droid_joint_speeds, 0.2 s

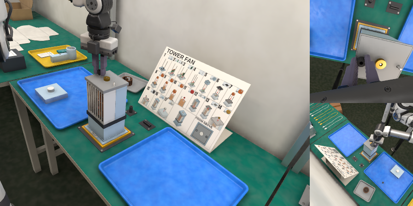R joints -61 105 83 139 75 83 -92, 545 -60 252, 1 0 -100, 22 -97 0, 16. Torso joints 681. Base. Camera 36 -550 607, 74 38 -56, 52 -84 13

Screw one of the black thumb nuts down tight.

[0.04, -0.24, -0.07, -0.01, 0.09, 0.24, 1.89, 1.00, 0.003, 0.000, 0.000, 0.00]
